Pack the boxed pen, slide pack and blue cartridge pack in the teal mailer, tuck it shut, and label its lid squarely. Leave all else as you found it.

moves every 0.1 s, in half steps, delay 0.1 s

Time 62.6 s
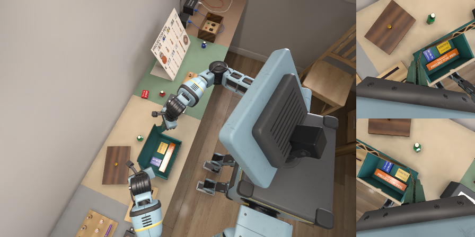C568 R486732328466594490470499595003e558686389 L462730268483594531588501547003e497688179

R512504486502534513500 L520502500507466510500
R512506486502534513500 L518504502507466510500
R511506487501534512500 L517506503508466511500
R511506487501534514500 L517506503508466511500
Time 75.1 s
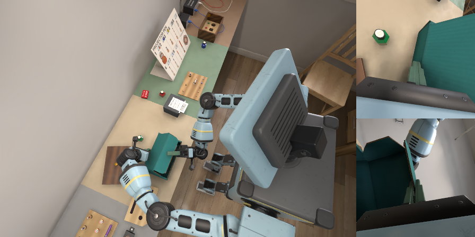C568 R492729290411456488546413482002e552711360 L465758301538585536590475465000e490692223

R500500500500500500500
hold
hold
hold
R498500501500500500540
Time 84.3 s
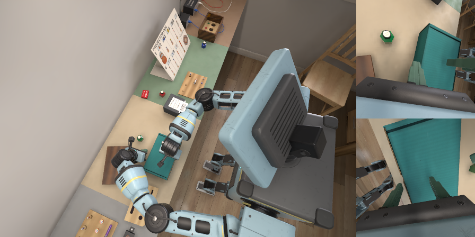C568 R497751293498600500407498537062e543698355 L460750298538585536590475465000e489689222

R523478567501498519500 L496458436
R530490587503496528500 L509462417e499476402
R535496596503496532500 L518470406e507476394
R535496596503496532500 L523470402
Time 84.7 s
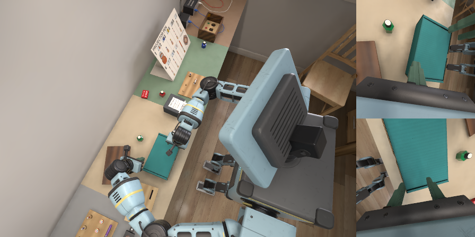C568 R503747308481598502408481535055e549696371 L460741283537585536590475466000e488684208

R535496596502496530500 L525470401
R536496595502496530500 L525472401
R535496596503496532500e602486587 L525472401
R535496596503496532500 L522474408499500498500
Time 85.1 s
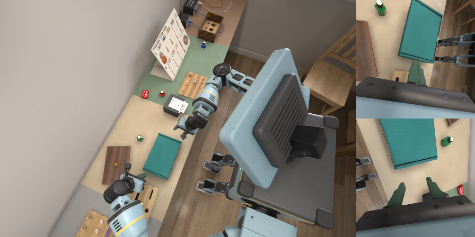C568 R511746330457590503415459532055e568695393 L465735261537586536591475466000e493680185

R536494598503498532500 L514484443
R536492598503498532500 L504496482
R536492598503496532500
R536494598503496532500
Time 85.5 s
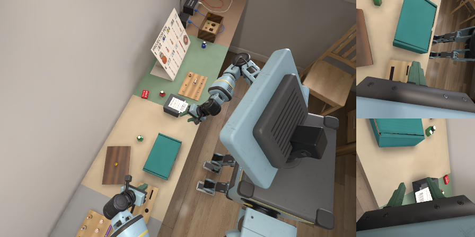C568 R518744348439579504425440529055e595691408 L467732251537586536591475466000e498678174

R536492595503496532500 L500500500
R536490595503496532500
R535490593502498530500
R532492583503498528500
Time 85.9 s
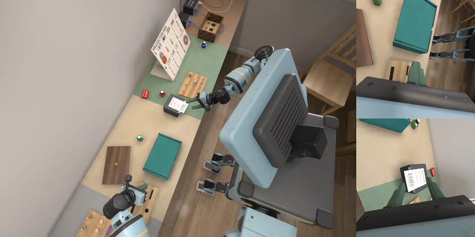C568 R527742372420559504443422525055e625682413 L467732251538585536590474466000e497678174

R520496552501496519500
R509498523501498509500
hold
hold
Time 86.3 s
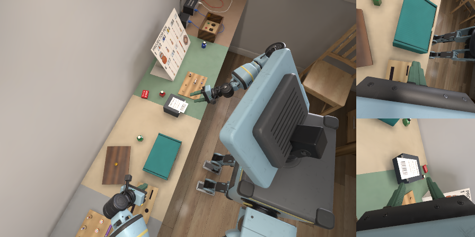C568 R531741382413550503452415523055e637675412 L467732251538585536590474466000e497678174

hold
hold
R490518483
R479536464
R475540462
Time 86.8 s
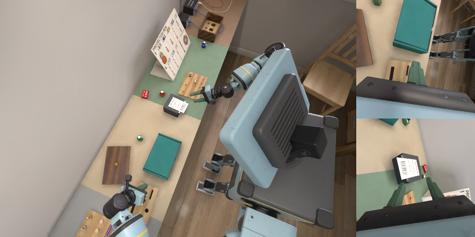C568 R530743380413550503452415523055e636677412 L467732251538586536590474466000e497678174

R472536471e453538499
R471528484
R468522493
R470520499
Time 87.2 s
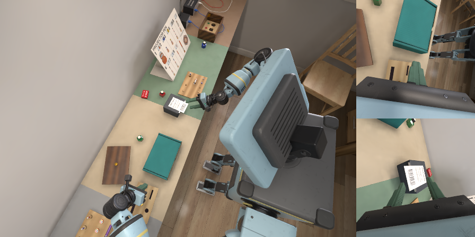C568 R524750374413550503452415523055e626686412 L467732251538586535590474466000e497678174

R471516501
R481510501
R491506501
hold
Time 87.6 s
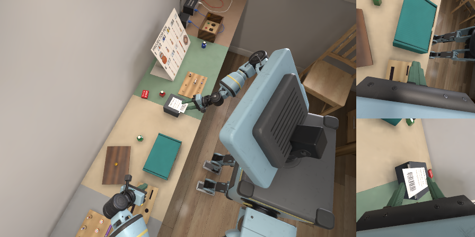C568 R518754374413550504452415523055e621690412 L467732251538586535590474466000e497678174

hold
hold
R500500500500502500460
R500500500500502500460
R500500500500500500460
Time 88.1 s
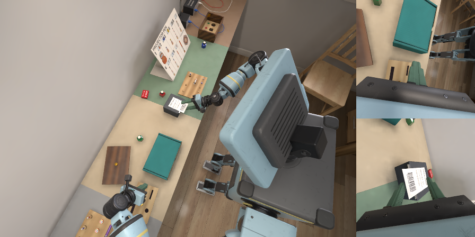C568 R518754374413550504452415523053e620690412 L467732251538586535590474466000e497678174

R498498501500500500462
R500500500
hold
hold
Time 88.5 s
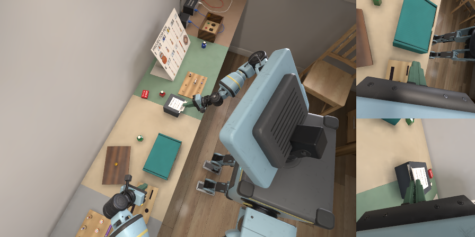C568 R518754374414550504452415523000e620690412 L467732251538585535590474466000e497678174

hold
R498490501
R494474502
R491460504
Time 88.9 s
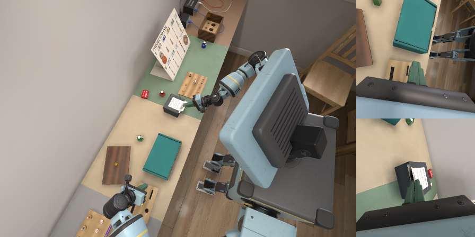C568 R518753374413550504452415523000e620690412 L467732251538586535590474466000e497678174

R491456504
R494452505
R497444502
R497438492
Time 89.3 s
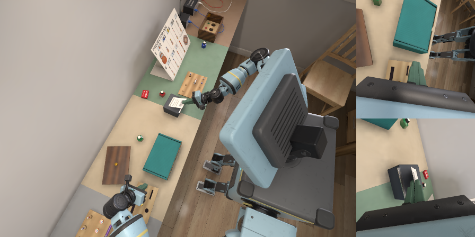C568 R516744375413550504452415523000e621685413 L467732251538585535590474466000e497678174

R496440481500498500500
R490454458
R479476429500498500500
R471492408e414538490
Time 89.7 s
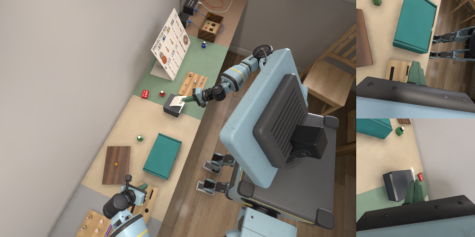C568 R515732370413550504452415523000e621682414 L467732251538586535590474466000e497678174

R468498400500498500500e403542481
R468500397e399548472
R468500397500498500500e399550462
R469502399500496500500e400548454
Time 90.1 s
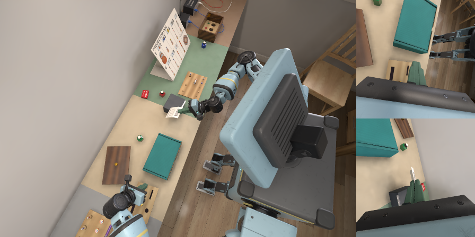C568 R508730349413550502452415522000e600691410 L467732251538586536590474466000e497678174

R468498397e403542444
R468500397500498500500e406540435
R468500397498498501500e413536427
R471504398500496500500e418532421
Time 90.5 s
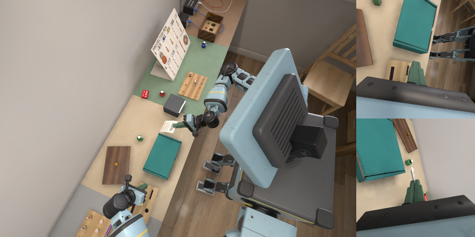C568 R501730327413550500451415521000e578701397 L467732251538586536590474466000e497678174

R469500399e423526417
R468498400500498500500e431522414
R470500403e442516416
R479500426500498500500e459510436
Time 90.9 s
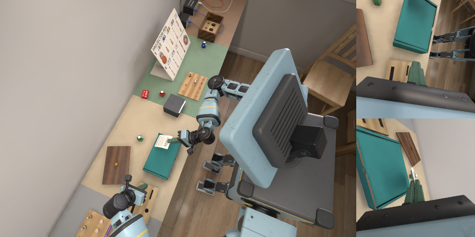C568 R493731304413550499451415520000e561707379 L467732251538586535590474466000e497678174

R489500461
R496502488
R500498497498498501500
R500500500
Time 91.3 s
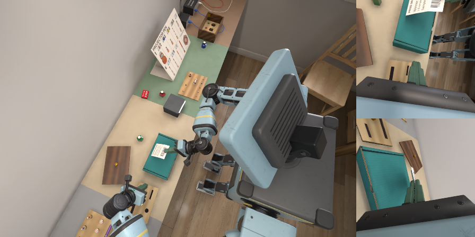C568 R490731294413550498451415520000e555709370 L467732251538585535590474466000e497678174

hold
hold
R498530494 L506516540501500504500e490502520
R496558491502500499500 L514532578500502510500e480508541
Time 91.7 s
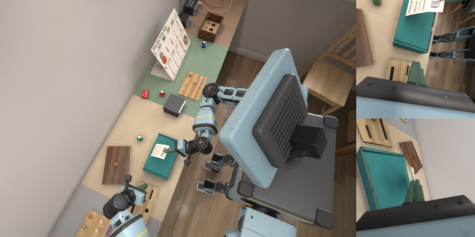C568 R490731294413550497451415520000e556709370 L467732251538586536590474466000e497678174

R503562493 L516540594499502513500e477516554
R509548496 L516538594499502513500e478518558
R515540494 L517538592499502513500e478518562
R517534493 L515536590501502512500e482518564
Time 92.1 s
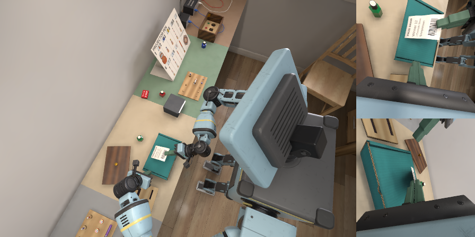C568 R491743292413550498451415519000e558714368 L470740270531588535592481465000e493681185

R515530494 L521532584
R512530496 L529530575
R509528496 L531530567
R508522497 L526528560
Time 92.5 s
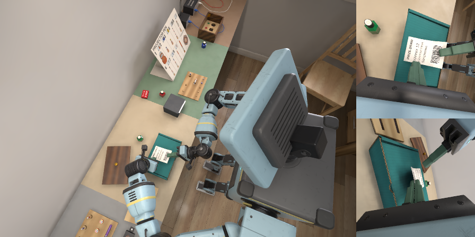C568 R494750291413550498450415519000e561717366 L476747288527590534592486464000e490685199

L519528540
R502504499 L511524519
L504518505
L500516500
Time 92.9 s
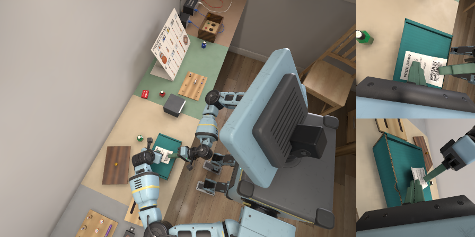C568 R495753290413550497450415519000e562719366 L480753297527590535592486464000e490689207

L500510500
R500500500
hold
L500508500
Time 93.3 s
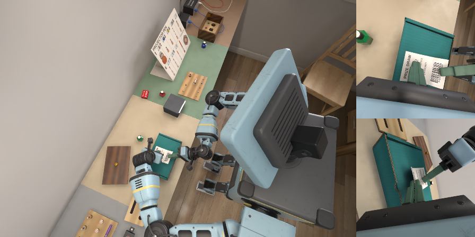C568 R495753290413550498451415519000e562719366 L480754298527590535592486464000e490690207

R500498500500500500514
hold
hold
R498500501
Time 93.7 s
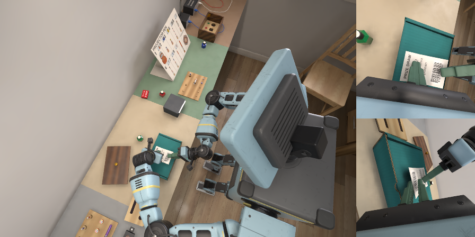C568 R495753290413550498450415519014e562719366 L480754298527590535592486464000e490690207

R500500500
R512498496
R527496490
R538496485e504510492
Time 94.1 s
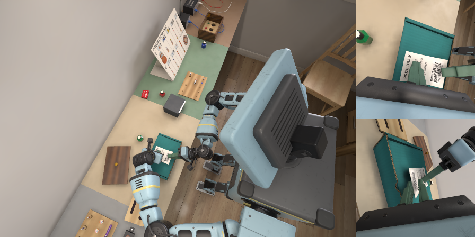C568 R496753290413550498451415519014e562719366 L480754298527590535592486464000e490690207

R542496482e503510490 Le497494502
R538490485e503510490
R533482494499502498500e503504498 L500506500
R533468525495500486500 L502494499498500501500
